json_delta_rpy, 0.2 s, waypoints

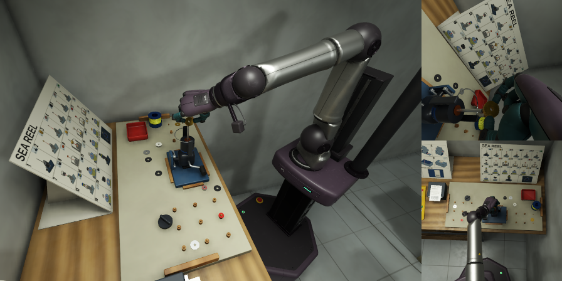R 491 -232 1085, -15 -51 -85, 91 -41 8, 11, tips 18 28 106, 18 64 108, 7 46 63, -10 42 56, -22 42 51. Base. Camera 809 232 1484, -52 -57 -64, -79 61 9

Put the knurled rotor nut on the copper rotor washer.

{"arm": {"position": {"x": 1.0, "y": 0.2, "z": -0.3}, "rotation": {"roll": 13.1, "pitch": -4.0, "yaw": 1.5}, "grip": 0.00, "thumb": {"thumb_x": -0.8, "thumb_y": 1.3, "thumb_z": -1.5}, "index": {"index_x": 0.4, "index_y": -4.3, "index_z": -1.6}, "middle": {"middle_x": 0.0, "middle_y": -0.5, "middle_z": 0.4}, "ring": {"ring_x": 0.3, "ring_y": -0.1, "ring_z": 0.1}, "little": {"little_x": 0.4, "little_y": -0.3, "little_z": 0.3}}}
